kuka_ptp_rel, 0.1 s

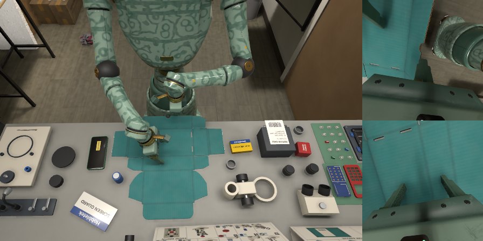R joints 45 2 -37 59 71 -98 -31, 528 -31 797, 0 34 -94, 100 0 0, 90. L joints 48 17 -72 103 89 -122 27, 364 34 838, -1 -1 -100, -100 0 1, 0. Torso joints 360. Base. Camera 923 43 1683, -52 1 -85, 3 100 0

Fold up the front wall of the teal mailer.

R: PTP_REL {A1 0.02, A2 0.00, A3 0.01, A4 -0.05, A5 0.01, A6 0.02, A7 -0.04}
R: GRIP(90.0)
L: PTP_REL {A1 0.73, A2 -0.39, A3 0.47, A4 -1.26, A5 0.51, A6 0.05, A7 -0.91}
L: GRIP(0.5)
